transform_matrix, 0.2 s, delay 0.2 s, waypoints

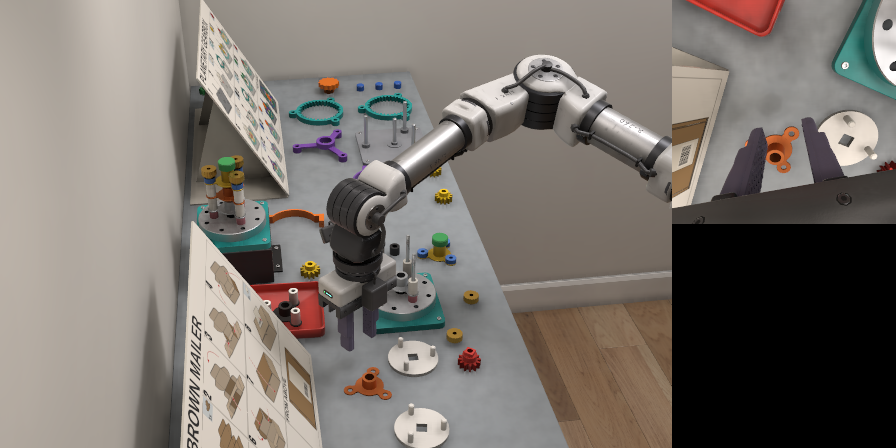R 762 -98 858, 0 -1 -100, -82 -57 0, 34. Base. Camera 900 930 1740, -9 -83 -55, -99 12 -3
matrix: 0.570 -0.821 0.004 0.762 -0.821 -0.570 -0.005 -0.098 0.007 0.000 -1.000 0.858; gripper: 0.034
base: 0.000 0.000 0.000

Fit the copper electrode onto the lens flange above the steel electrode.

matrix: 0.566 -0.825 0.008 0.760 -0.825 -0.566 -0.006 -0.089 0.010 -0.003 -1.000 0.859
